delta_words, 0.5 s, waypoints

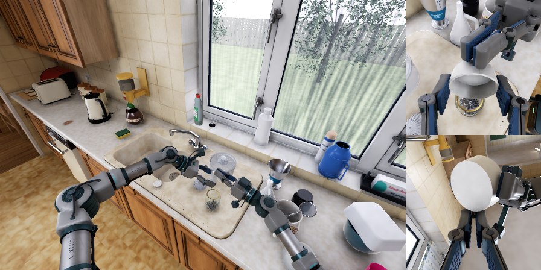R 67 584 551, -77 -18 61, -59 -14 -79, 5. L 37 623 555, 81 59 -1, -1 0 -100, 58. Base. Camera 831, 0 58 82, 100 0 0

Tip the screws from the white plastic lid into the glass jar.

R right 0 open 2 L right 0 close 9 B500500500
